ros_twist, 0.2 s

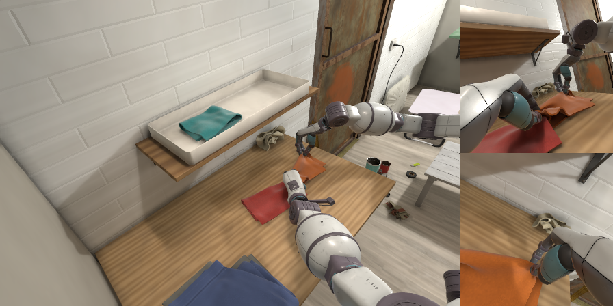R 797 -384 44, 1 16 -99, 91 -42 -6, 0, tips 26 52 152, 33 72 155, 5 65 153. L 802 -152 54, 9 -66 -74, -58 57 -58, 0, tips 22 -52 152, 25 -72 155, 5 -63 152. Base. Camera 689 638 844, 36 -71 -61, -92 -37 -11

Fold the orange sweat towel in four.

right_twist: {linear: {x: 0.030, y: -0.020, z: -0.027}, angular: {x: -0.03, y: 0.07, z: 0.00}}
right_gripper: {position: 0.000}
right_thumb: {thumb_x: 0.000, thumb_y: 0.000, thumb_z: 0.000}
right_index: {index_x: 0.000, index_y: 0.000, index_z: 0.000}
right_middle: {middle_x: 0.000, middle_y: 0.000, middle_z: 0.000}
left_twist: {linear: {x: -0.003, y: 0.002, z: -0.001}, angular: {x: -0.04, y: 0.02, z: -0.07}}
left_gripper: {position: 0.000}
left_thumb: {thumb_x: 0.000, thumb_y: 0.000, thumb_z: 0.000}
left_index: {index_x: 0.000, index_y: 0.000, index_z: 0.000}
left_middle: {middle_x: 0.000, middle_y: 0.000, middle_z: 0.000}
cmd_vel: {linear: {x: 0.000, y: 0.000}, angular: {z: 0.00}}
